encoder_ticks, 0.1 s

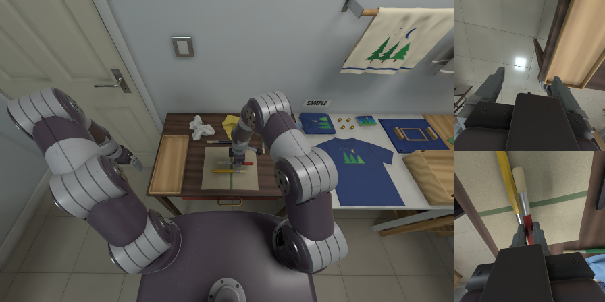R joints -20 44 29 86 -1 20 -68, 440 -53 842, 1 -1 -100, 100 -2 1, 17. L joints 38 38 20 96 0 26 -38, 376 438 909, 0 0 -100, 0 -100 0, 94. Torso joints 755. Base. Head 0 57. Camera 12 2 1618, 54 0 -84, 0 -100 0
1822,2546,2379,3030,2032,2280,1277,17,2484,2475,2275,3142,2048,2348,1612,94,755,0,0,2048,2049,2700

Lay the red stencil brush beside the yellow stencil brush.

1790,2577,2377,3003,2044,2277,1298,11,2483,2475,2275,3143,2049,2348,1612,94,755,0,0,2048,2050,2700
